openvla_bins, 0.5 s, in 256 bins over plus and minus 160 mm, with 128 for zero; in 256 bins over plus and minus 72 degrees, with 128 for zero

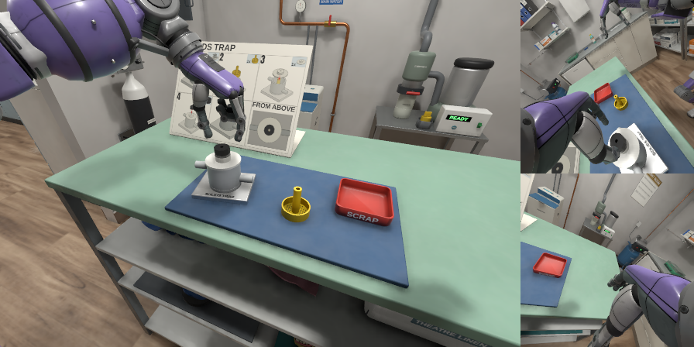R 249 36 142, 0 83 56, 73 -38 56, 96, tips 15 -12 123, 21 106 124, 4 106 125, -13 107 122. L -72 -77 441, 0 83 56, -97 -13 20, 28, tips 15 -17 124, 15 -77 126, 7 -44 74, -10 -40 66. Head 22 34. Camera 326, 0 -83 -56

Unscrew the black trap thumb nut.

128 128 128 128 128 128 255 128 128 128 128 128 128 128 128 128 128 128 128 124 138 136 128 128 128 57 128 124 128 128 133 128 128 128 128 128 128 128 128 128
